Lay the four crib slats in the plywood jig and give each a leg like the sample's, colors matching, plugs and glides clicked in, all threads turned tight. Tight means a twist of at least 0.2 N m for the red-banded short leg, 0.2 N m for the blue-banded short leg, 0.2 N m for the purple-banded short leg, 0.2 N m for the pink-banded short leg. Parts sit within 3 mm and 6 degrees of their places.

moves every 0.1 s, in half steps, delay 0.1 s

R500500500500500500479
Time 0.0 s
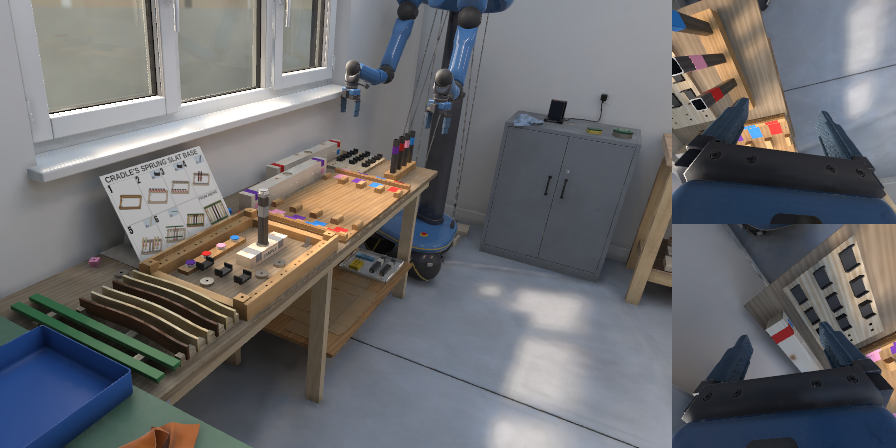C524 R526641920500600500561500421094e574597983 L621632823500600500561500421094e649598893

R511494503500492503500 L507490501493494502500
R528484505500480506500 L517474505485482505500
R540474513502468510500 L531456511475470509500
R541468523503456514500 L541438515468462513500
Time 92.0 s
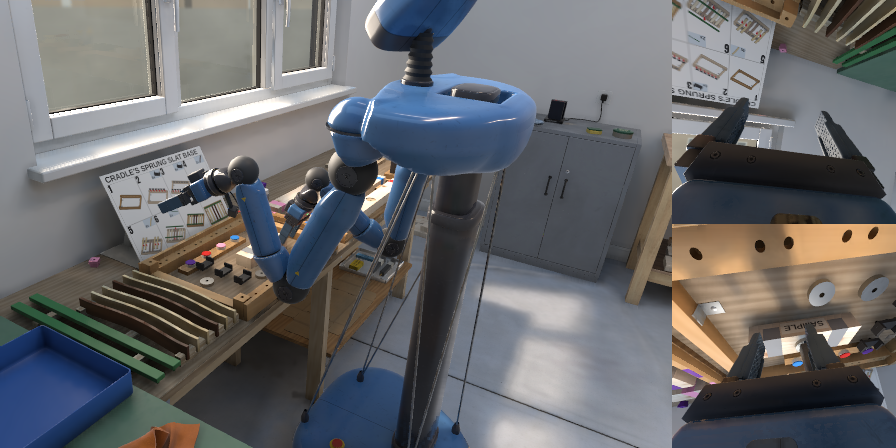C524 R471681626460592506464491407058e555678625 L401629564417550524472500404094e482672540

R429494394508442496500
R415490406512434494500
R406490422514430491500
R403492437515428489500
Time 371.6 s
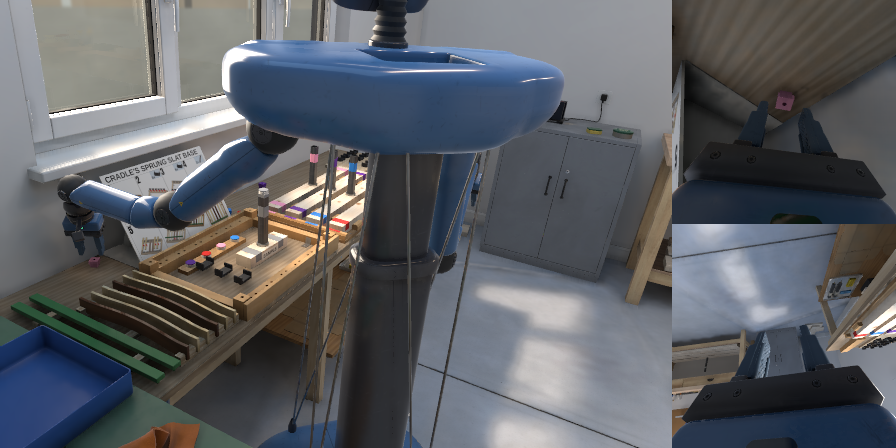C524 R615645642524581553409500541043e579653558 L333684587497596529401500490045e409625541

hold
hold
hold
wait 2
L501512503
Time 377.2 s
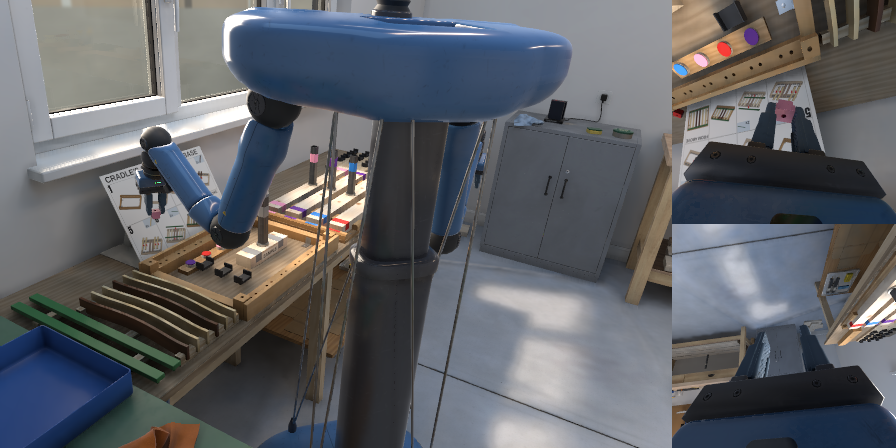C524 R615628642524581553409500541043e579638560 L380648591485596522414499448025e443632538

L501490498
hold
hold
hold
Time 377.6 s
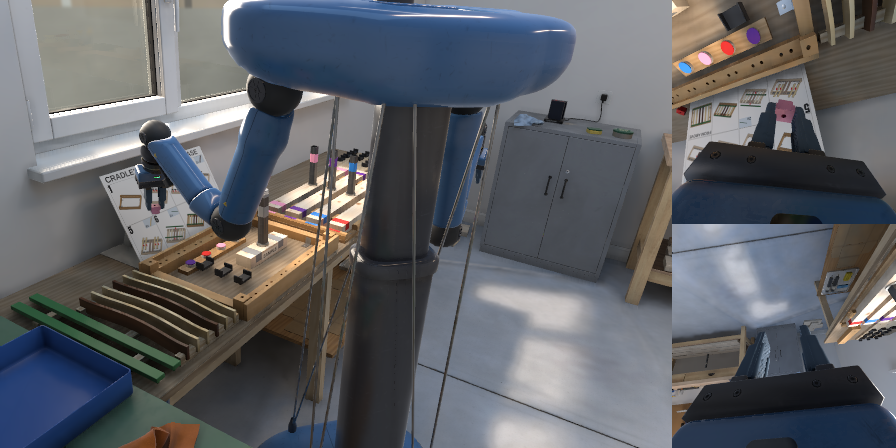C524 R615625642524581553409500541043e578633558 L380645591486597522414499448025e444627537

R500498500
hold
B502498500
B506494500
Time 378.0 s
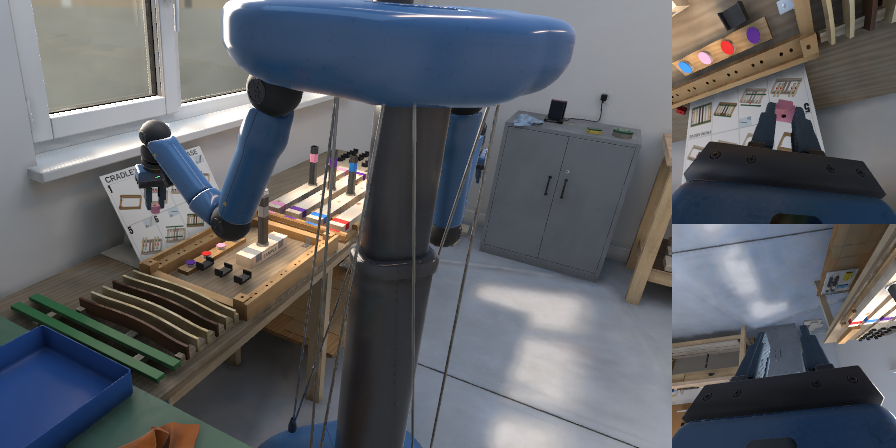C524 R615625642524581553409500541043e579633558 L380645591486597522414499448025e444627537

B510490500
B513487500
L502500505499500502500 B517483500
B520480500
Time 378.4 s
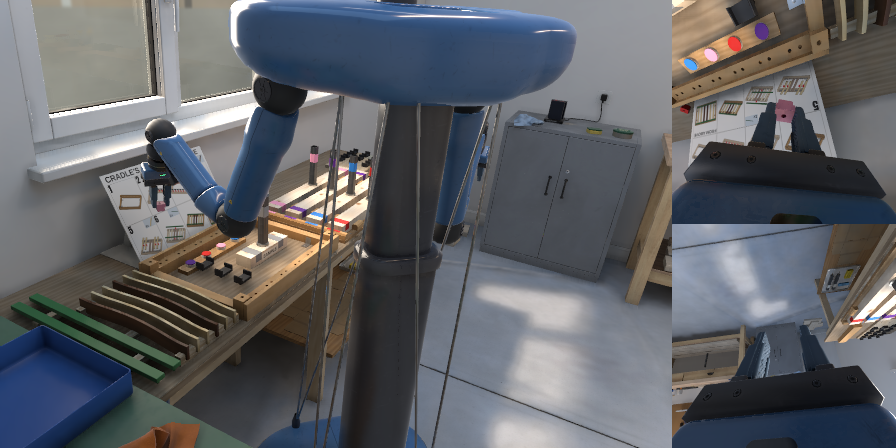C524 R618624647524581553409500541043e581633563 L383645597485596522414499448025e447627542

L502498501 B523477500
B526474500
B529471500
B531469500
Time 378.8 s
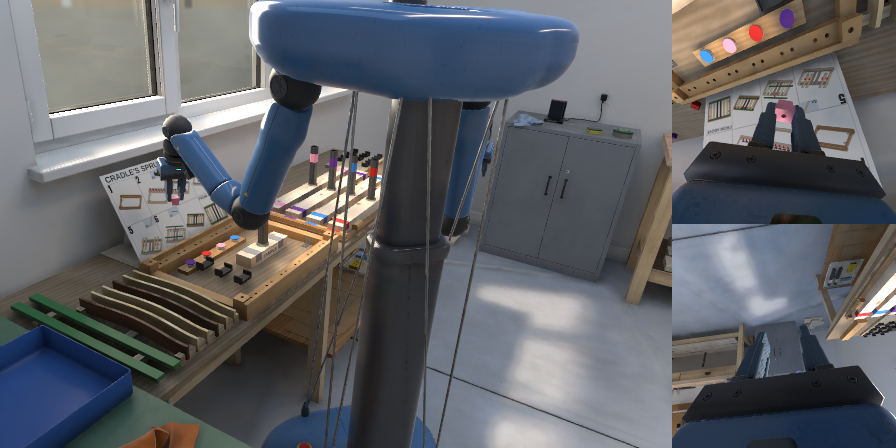C524 R624624659524581553409500541043e588633576 L389645608485596522414499448025e454627554

B533467500
B535465500
B537463500
B539462500
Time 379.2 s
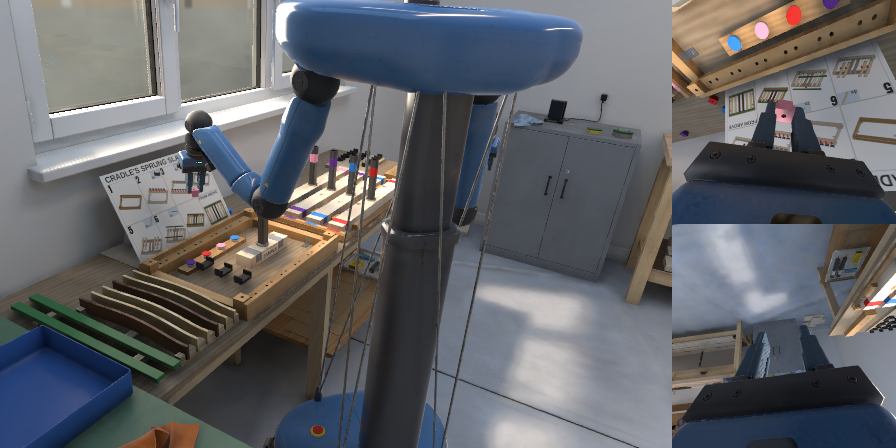C524 R634625677524581553409500541043e598633594 L399645627485596522414498448025e464627573

B539461500
B540460500
B540459500
B540460500
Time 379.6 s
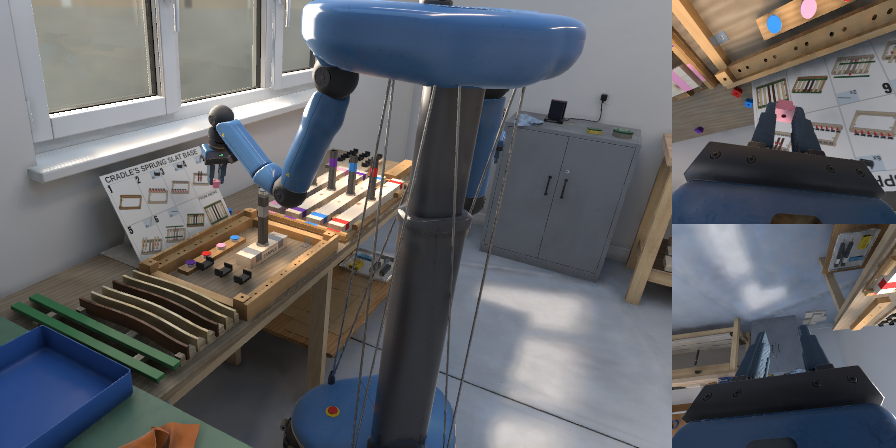C524 R647625702524581553409500541043e609633616 L412645652485596522414498448025e475627594

B540460500
B539461500
B538462500
B536464500
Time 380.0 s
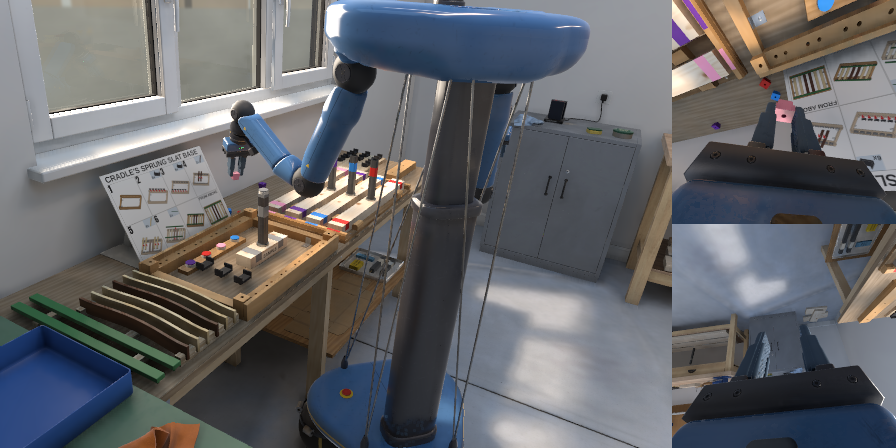C524 R659625724524581553409500541043e622633638 L424645674485596522414498448025e487627617

B535466500
B533467500
B530469500
B527472501
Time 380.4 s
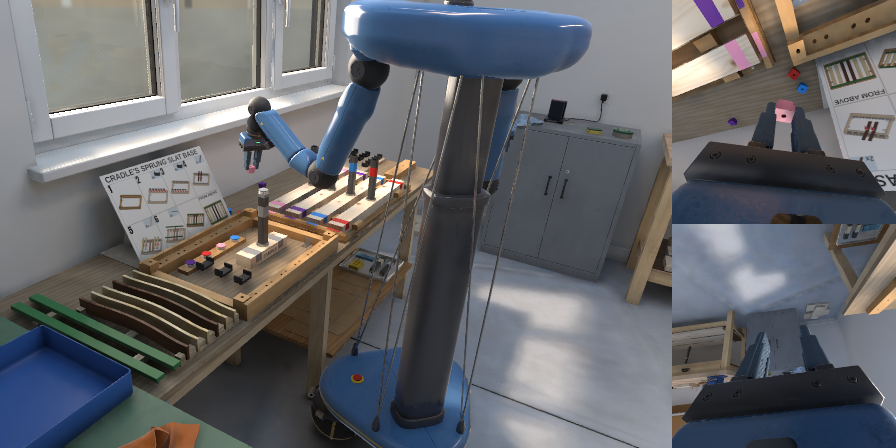C524 R669625743524581553409500541043e632633658 L434645693485596522414498448025e498627636

B525475500
B523478500
B519481500
B515485500
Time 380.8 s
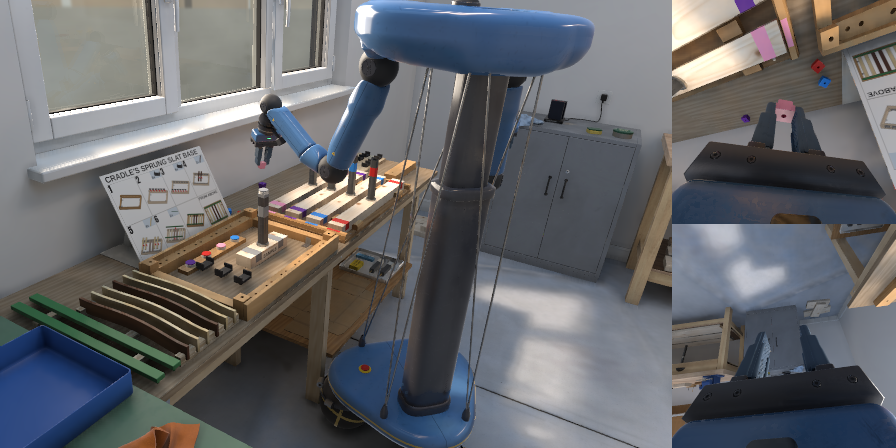C524 R676625755523581553409500541043e640633672 L441645705485596522414498448025e505627650

B512488500
B509492500
B505495500
hold
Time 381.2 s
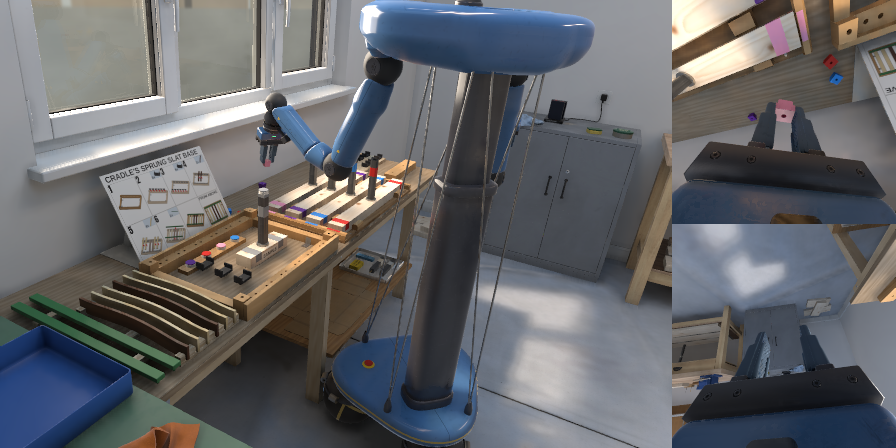C524 R680625763523582553409500541043e643633679 L445645712485596522414498448025e509627657

hold
hold
hold
hold
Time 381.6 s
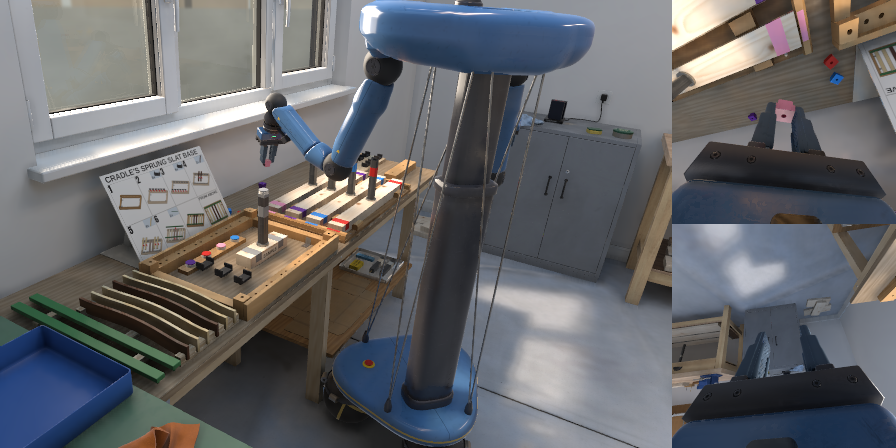C524 R680624762524581553409500541043e644633679 L444645712485596522414498448025e509627658

hold
L514494517500496500500
L528486536500490500500
L545480559500482500500
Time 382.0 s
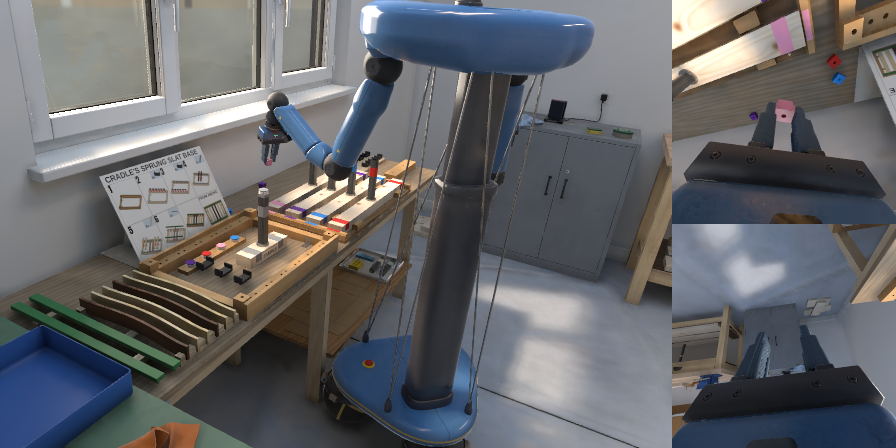C524 R680625763524581553409500541043e644633679 L446644714485596522415498447025e510627658

L558480580502478501500
L565480589503476502500
L569478591504474500500
L569478591504474500500
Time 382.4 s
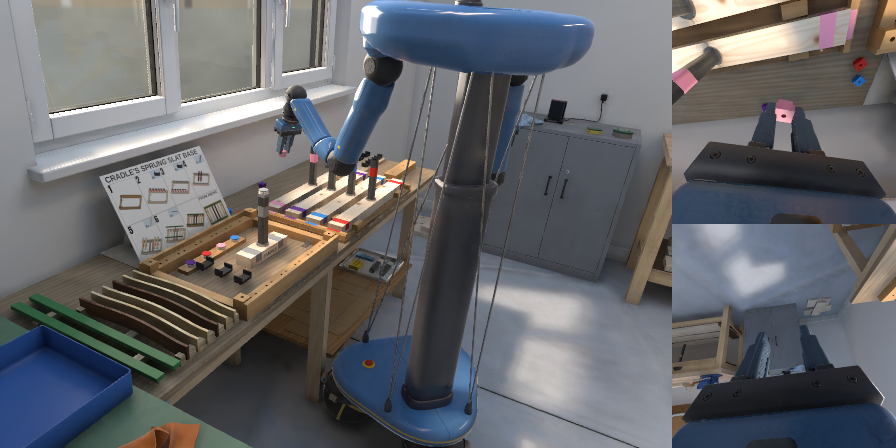C524 R680625763524581553409500541043e644633679 L459640732480596520426498432025e513626666

L570478589506474501500
L572476585506474501500
L573476582504476500500
L569480570501478498500
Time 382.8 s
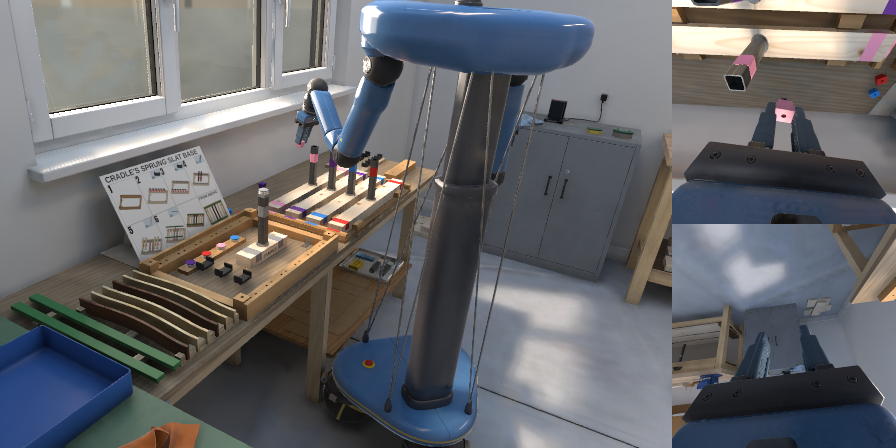C524 R680625763524581553409500541043e644633679 L475634752475595518442500419025e517622678

L559490554499482497500
L542502532499488497500
L524510514498492499500
L511508504
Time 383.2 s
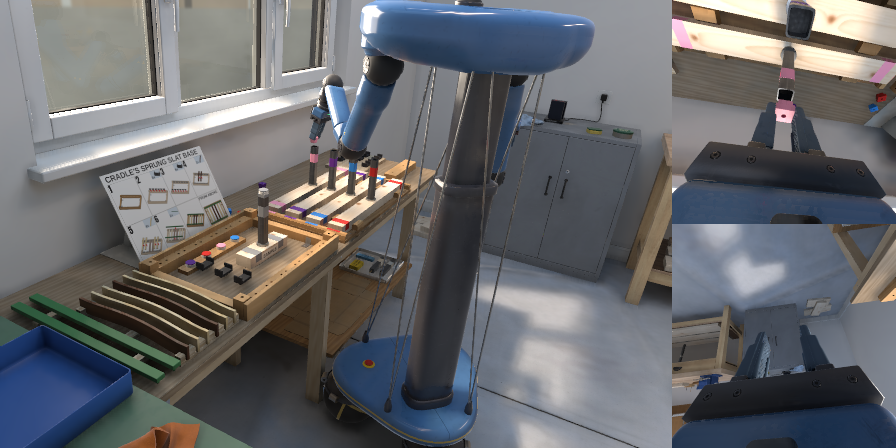C524 R680625763524581553409500541043e644633679 L487634762474596514452500412025e521618687

hold
hold
hold
hold
hold
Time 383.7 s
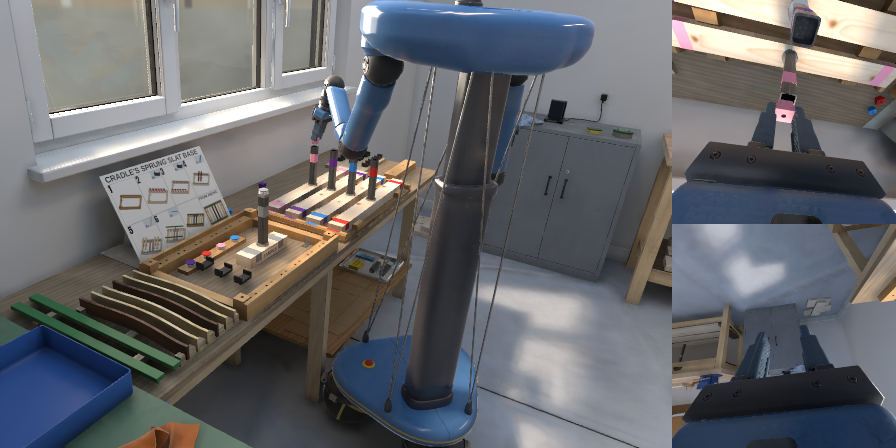C524 R680625763524581553409500541043e644633679 L488634762474596514453500412025e522618688

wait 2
L497506496
L495514493500502500500
L497518494
L499520497
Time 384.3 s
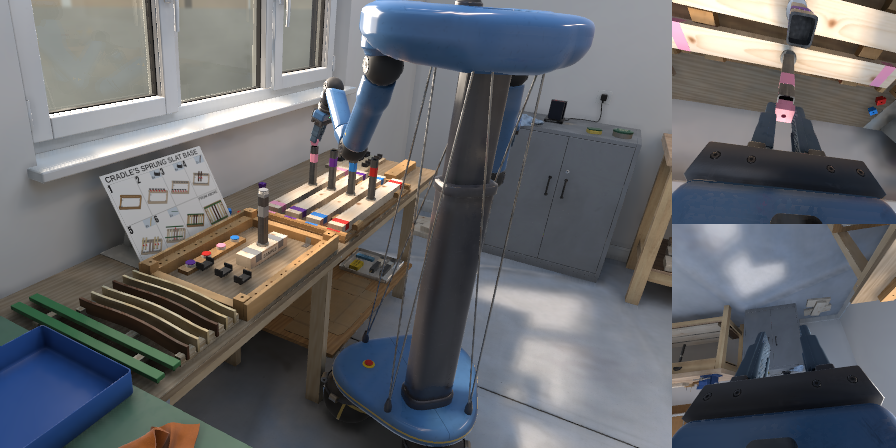C524 R680625763524581553409500541043e644633679 L487636762474596514452500412025e522619686

L500520500
L498522499
L498522499
L498526499
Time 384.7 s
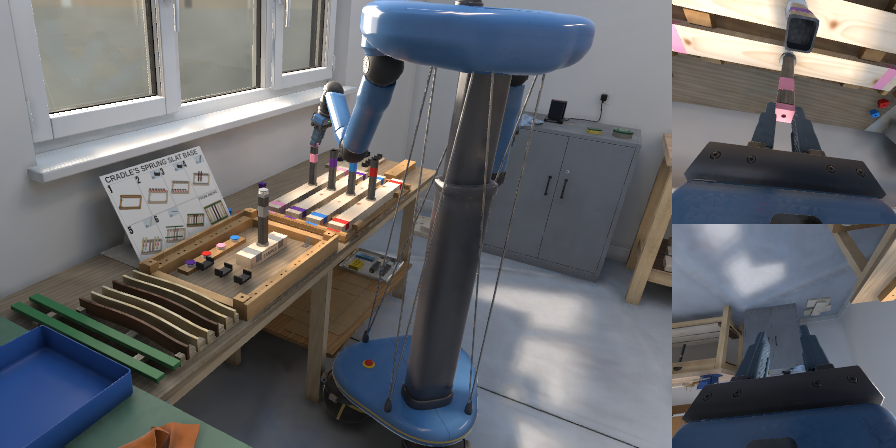C524 R680625763523581553409500541043e644633679 L487640761474595514452500412025e522620685

L497534501
L497542501
L497542501
hold
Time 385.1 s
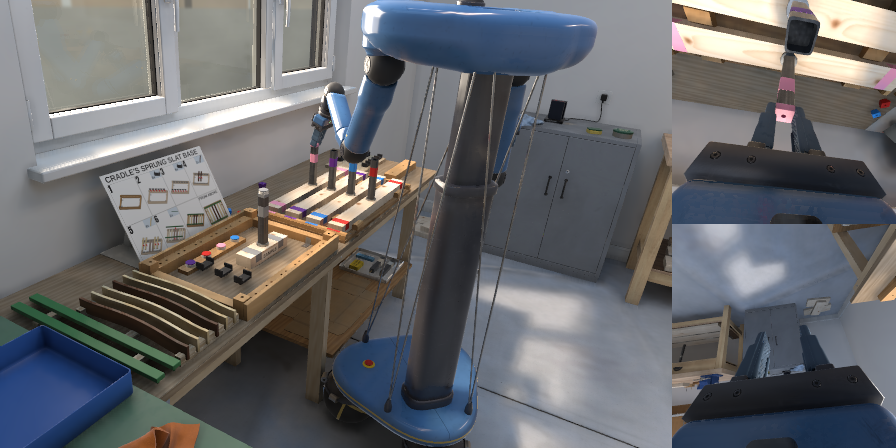C524 R681624762523581553409500541043e644633679 L487640761473595516452501412025e523620684

hold
L497530501
L496518500
L497506501
L498496499
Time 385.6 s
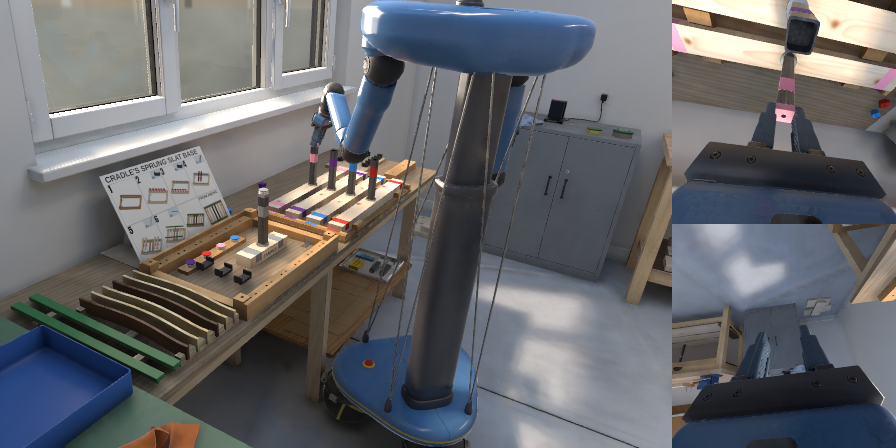C524 R680625762523581553409500541043e644633679 L487640761473595515452500412025e523620684

L498494499
hold
hold
hold
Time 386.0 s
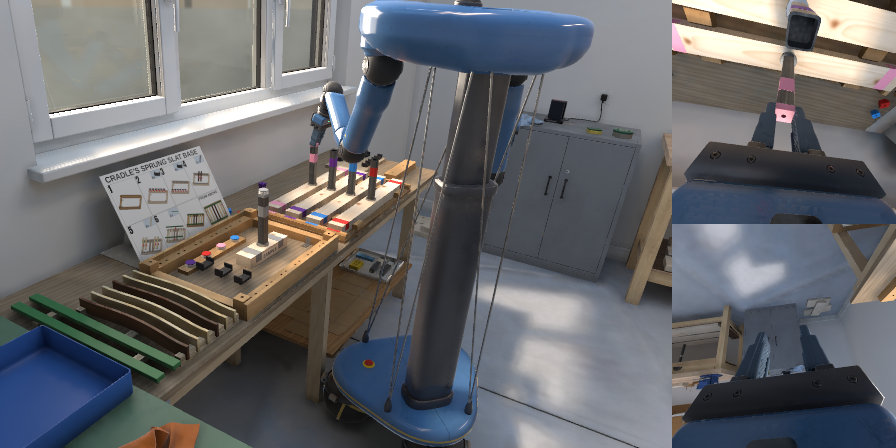C524 R680625763524581553409500541043e644633679 L487640762474595515452500412025e522620685

hold
L501494498498502499513
hold
hold
hold
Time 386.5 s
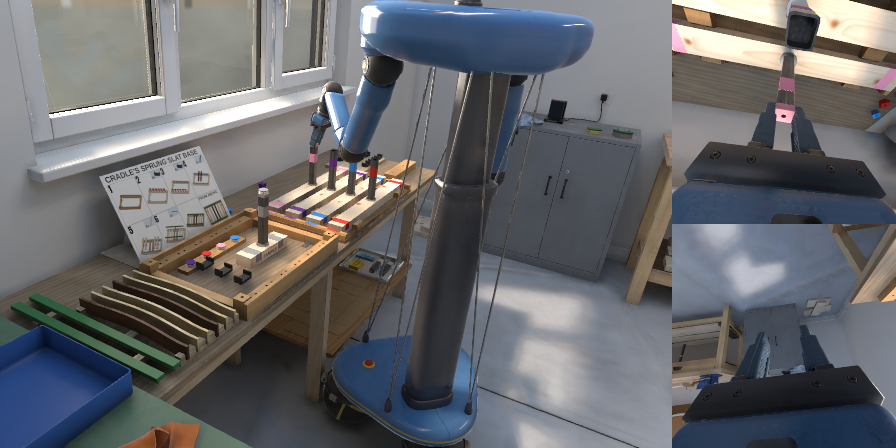C524 R680625763524581553409500541043e644633679 L487640762474596515452500412025e522620685

hold
hold
hold
hold
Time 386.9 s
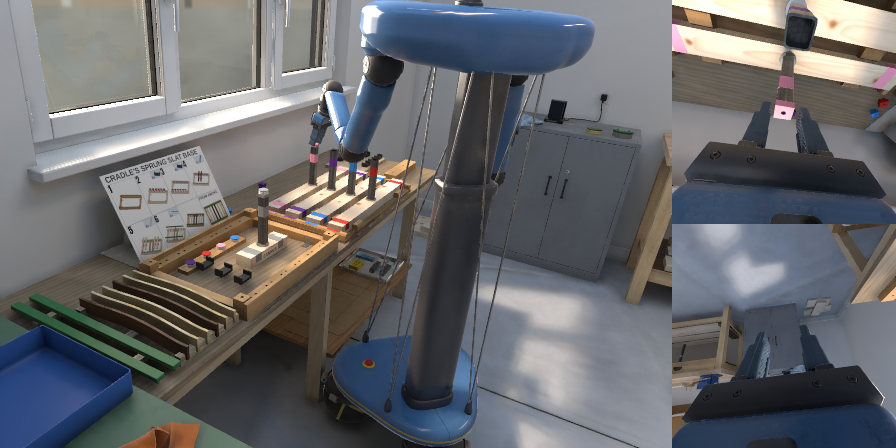C524 R680625763523581553409500541043e644633679 L487639761474596514452500412038e522619685

L500488500
L499474502
L484472516499502497500
L468476528499504493500
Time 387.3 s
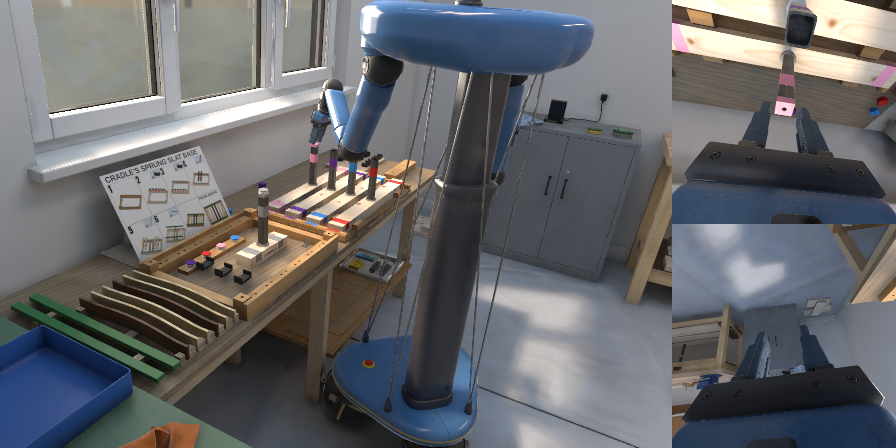C524 R680625763524581553409500541043e644633679 L487636762475596514451500413038e522619686

L465484533499504490500
L470492529497504489500
L484496516497502494500
hold
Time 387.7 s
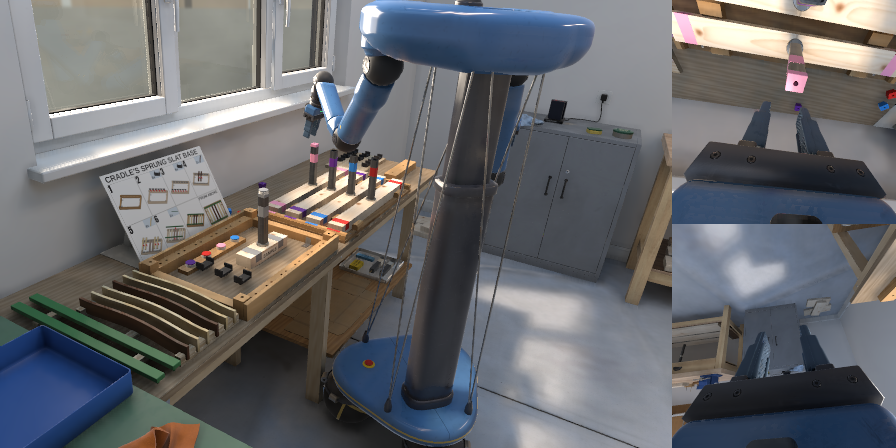C524 R680625763524581553409500541043e644633679 L481633768480597514449502414038e516612694

L503498499500500500500
hold
L500498500
R500490500e500490500 L497490501e500490500
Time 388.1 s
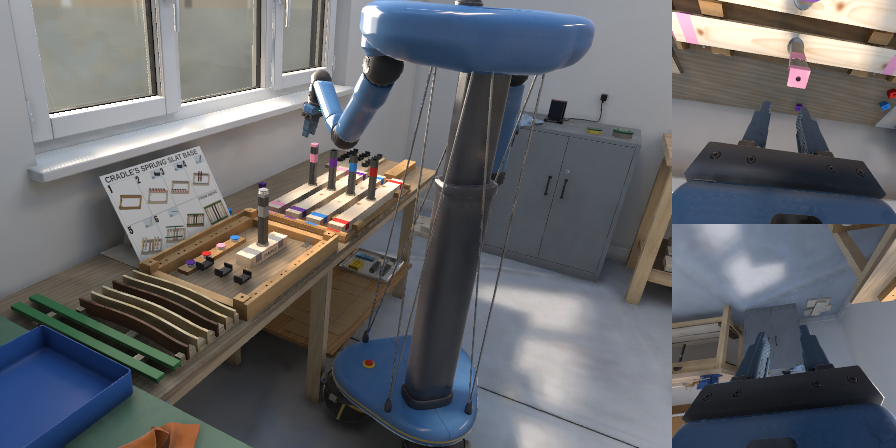C524 R680625763523581553409500541043e644633679 L480632769482598512449502414038e515611695

R500474500e500476500 L498476499e500476500
R500460500e501464503 L500460500e500464500
R501452498e503460506 L501450498e499458502
R501450498e503458506 L501450498e499456502
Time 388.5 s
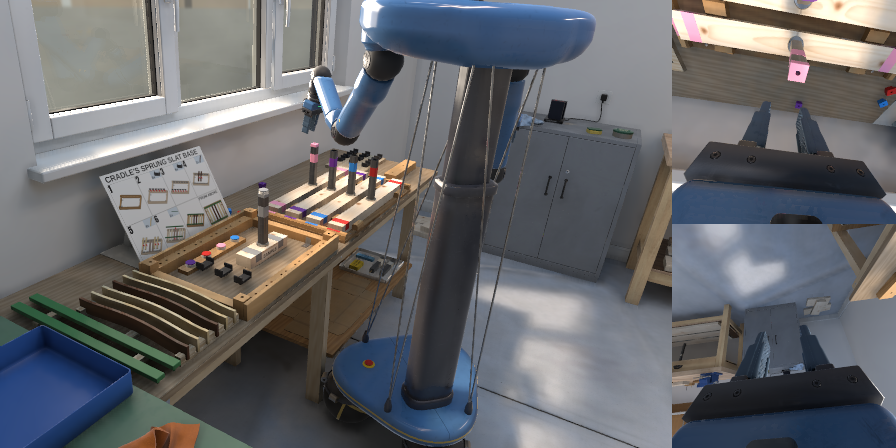C524 R680619763524581553409500541043e644628680 L479627769482598512449502414038e515606695

R500456500e501458503 L500456500e500458500
R498460499e500460500 L500460500e500460500
R498462499e498462499 L500462500e500462500
R500466500e498462495 L500468500e501464498
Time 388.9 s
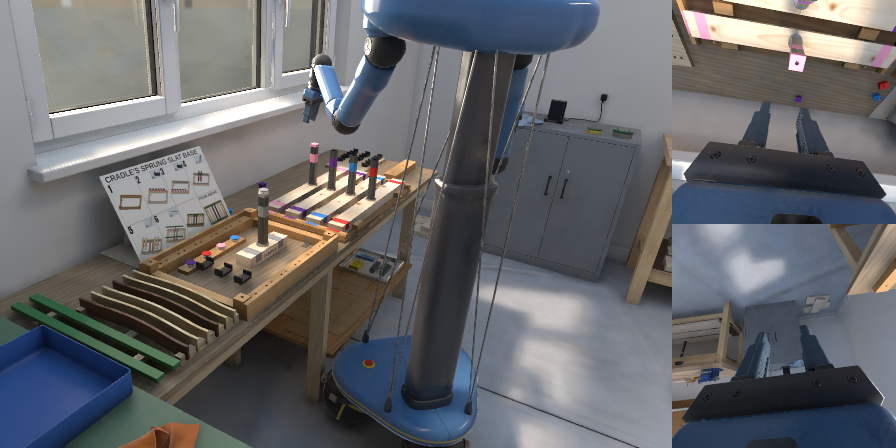C524 R680609763524581553409500541043e644619681 L480617769482598513449502414038e515597695

R500478500e495466488 L500478500e501468494
L501492498
hold
R500500500
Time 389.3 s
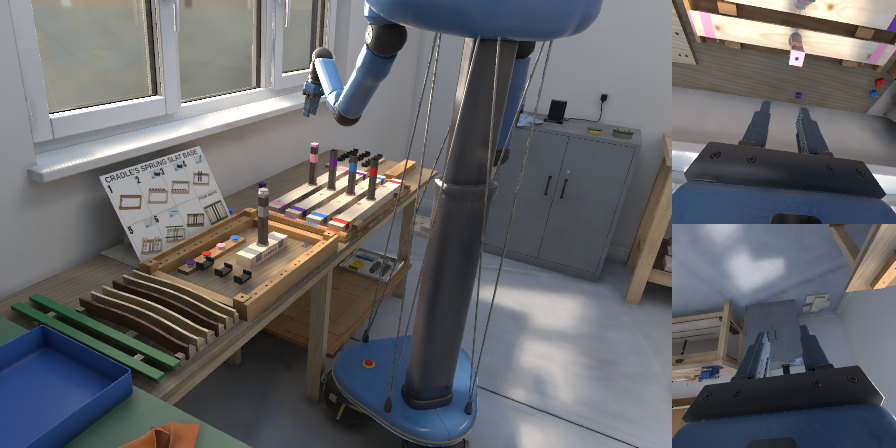C524 R680604763523581553409500541043e644612679 L480612769482598513449502414038e515590695

hold
hold
L506516494497500496500
L514536487494498490500
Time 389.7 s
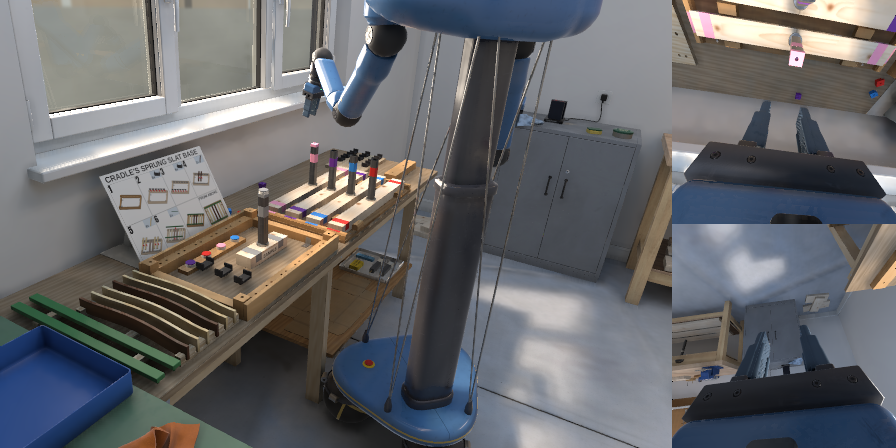C524 R680604763524581553409500541043e644613679 L480612769482598512449502414038e515591695

L523558479490496485500
L530574471486496481500
L527576472486498481500
L522566478490498485500
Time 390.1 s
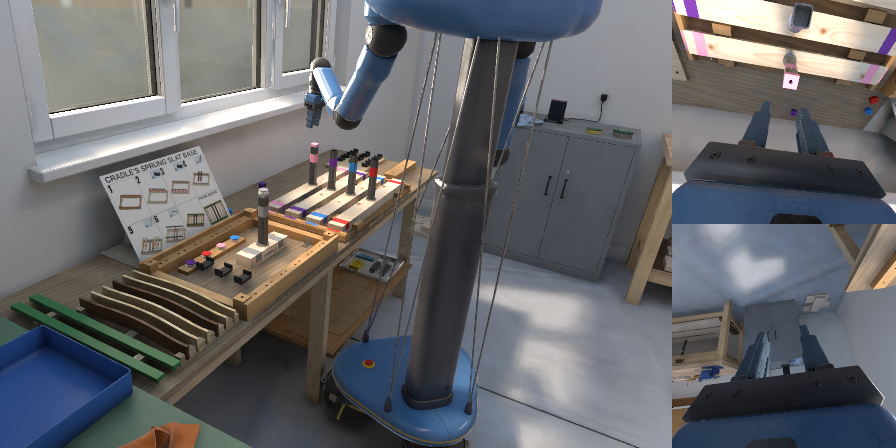C524 R680604763524581553409500541043e644613679 L484625765493600505451500413038e516593692

L514550487496498491500
L505532496
L500514500
hold
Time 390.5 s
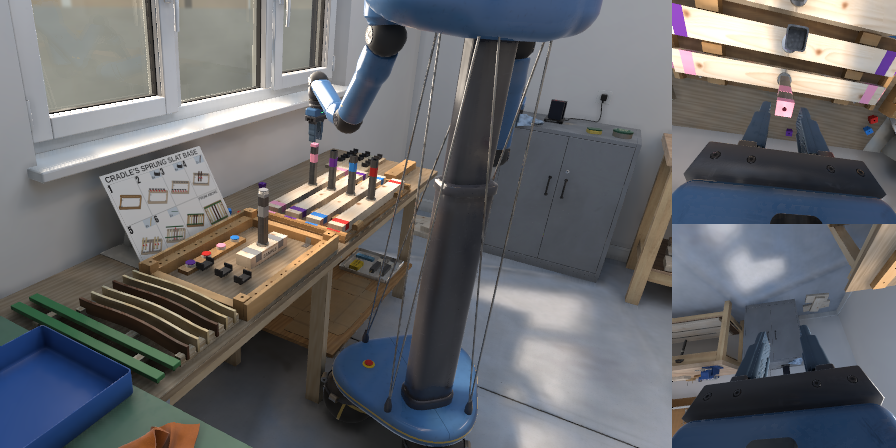C524 R680604763524581553409500541043e644613679 L487635762500600500452500412038e516595689

hold
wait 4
L501500498498500499462
hold
L500498500500500500500
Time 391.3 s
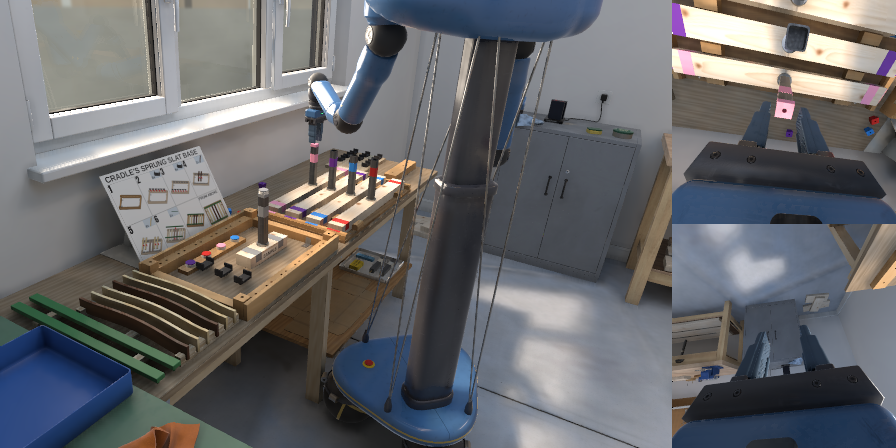C524 R680604763524581553409500541043e644613679 L487637761500600500452500412038e516595689

hold
hold
hold
hold
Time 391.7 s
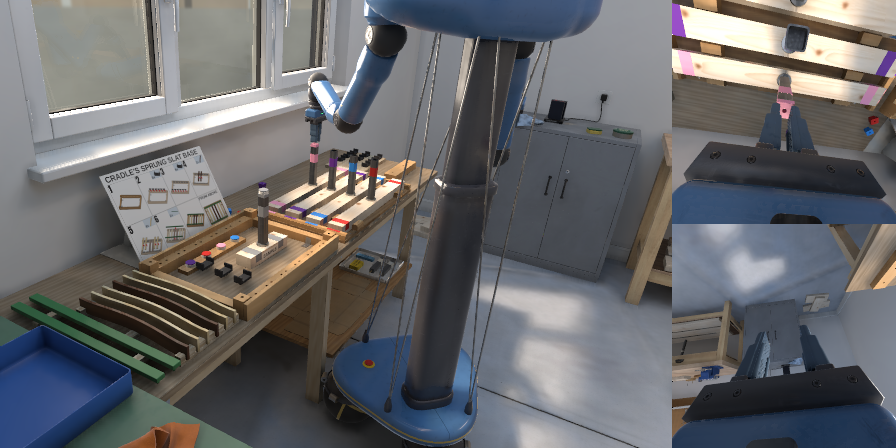C524 R680604763524581553409500541043e644613679 L487637762500600500452500412007e516595689

hold
L500504500
L500510500
L500514500
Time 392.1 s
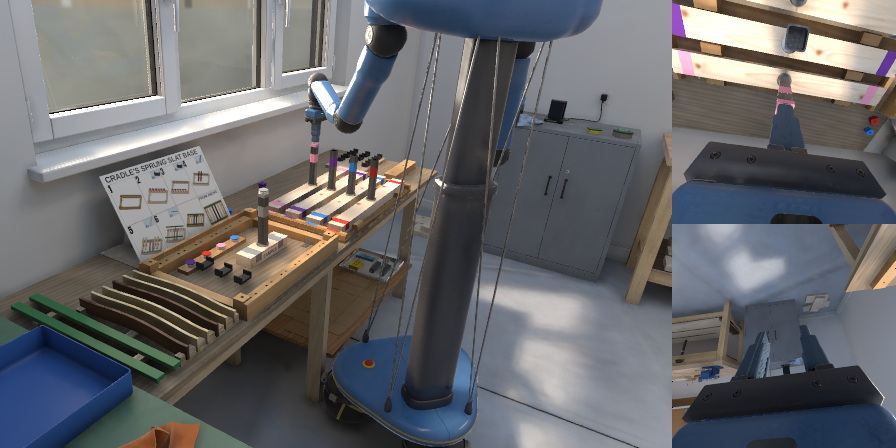C524 R680604763524581553409500541043e644613679 L487637762500600500452500412000e516595689

L500514500
L500516500
L501520498
L498528499
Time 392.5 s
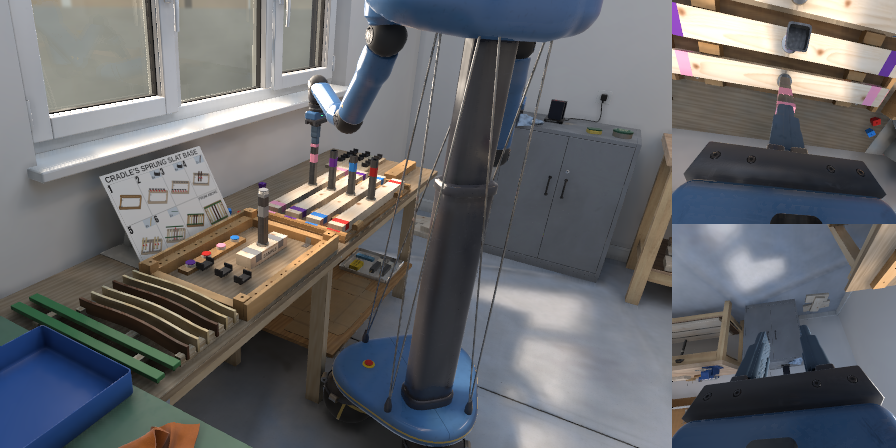C524 R680604762523581553409500541043e644613679 L487639762500600500452500412000e516595689

L498536499
L499538497
L499540497
hold
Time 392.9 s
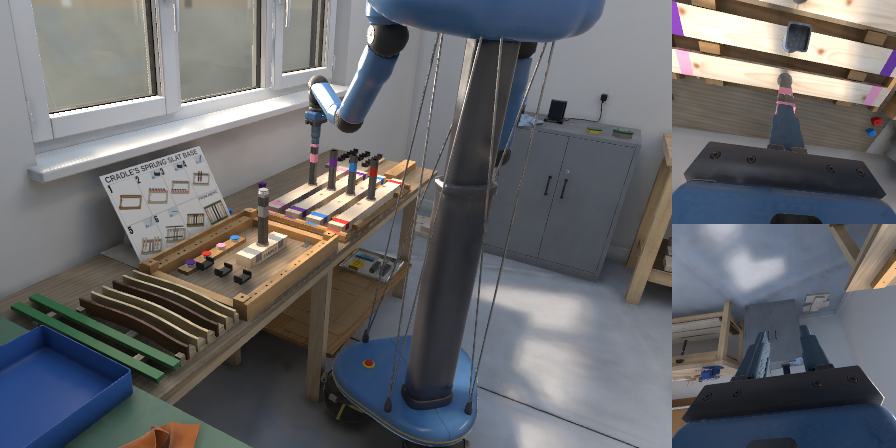C524 R681604762523581553409500541043e644613679 L487639762500600501452500412000e516595689

hold
L498524499
L498510499
L500496500
L501484498500500500538
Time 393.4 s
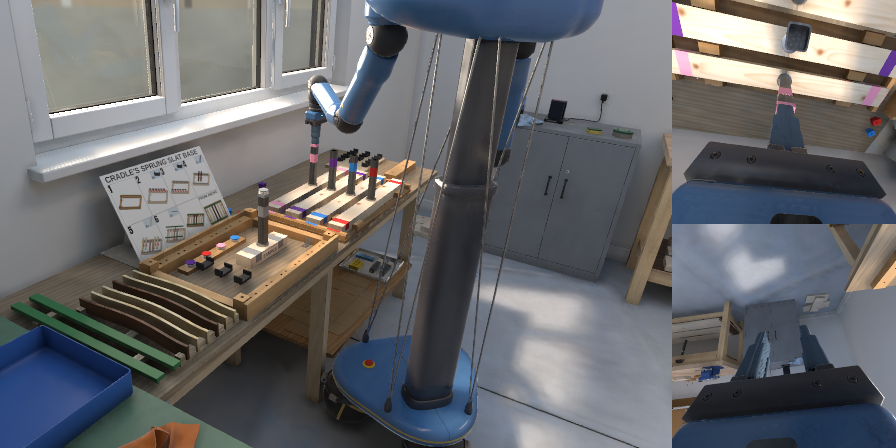C524 R680604762523581553409500541043e644613679 L487639762500600500452500412000e516595689

L501484498
L502490497
hold
hold
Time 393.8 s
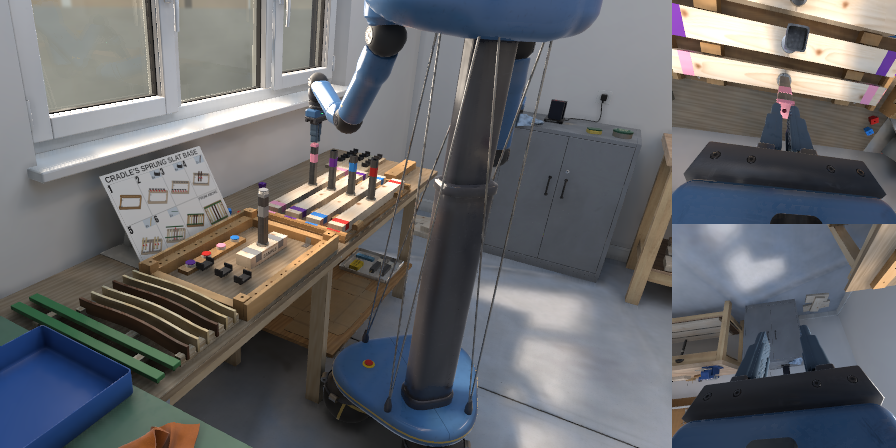C524 R680604763524581553409500541043e644613679 L488636761500600500452500412019e516595689

hold
hold
hold
hold
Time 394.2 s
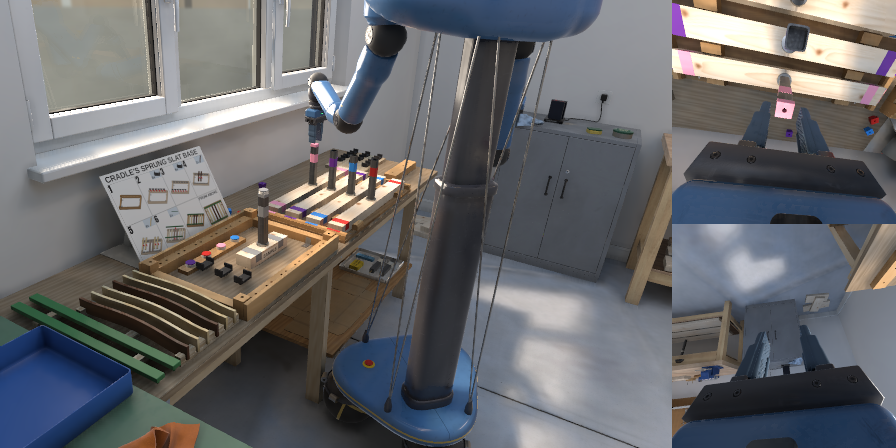C524 R680604763524581553409500541043e644613679 L487637762500600500452500412038e516595689

hold
hold
hold
hold
hold
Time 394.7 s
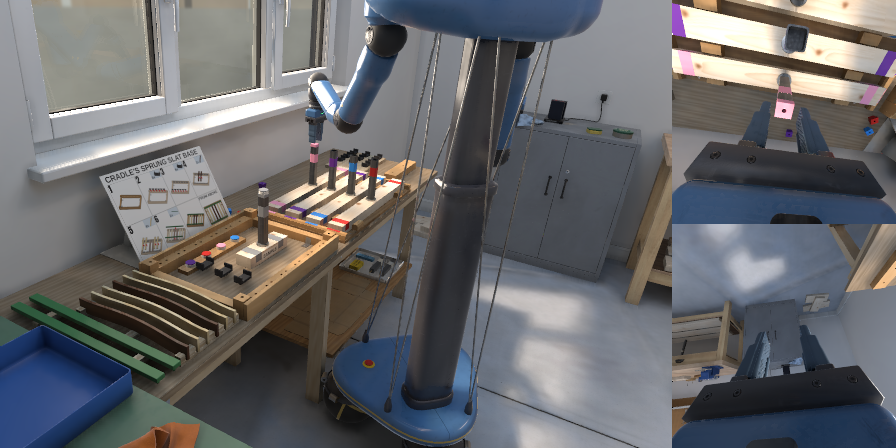C524 R680604763524581553409500541043e644613679 L488636761500600500452500412038e516595689

L500496500
L497492496500500500506
L486484488500496500500
L472482473500492500500
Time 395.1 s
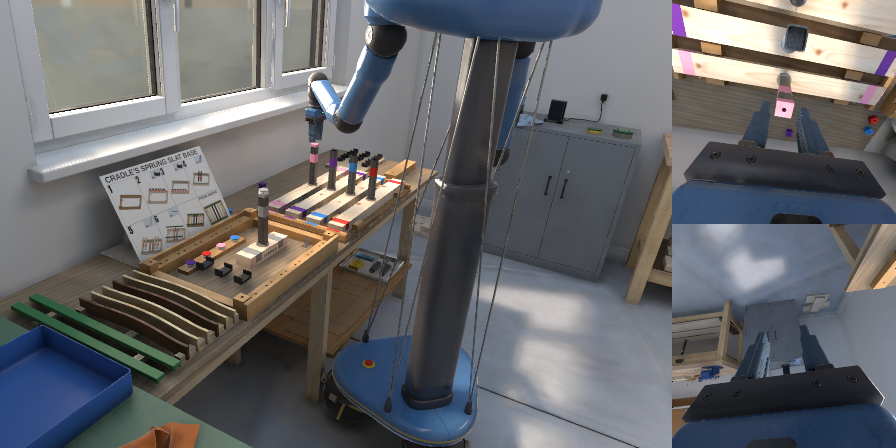C524 R680604763524581553409500541043e644613679 L487636762500600500452500412038e516595689

L449496451502488501500
L431516434503484499500
L425534424501480498500
L425544422500480500500
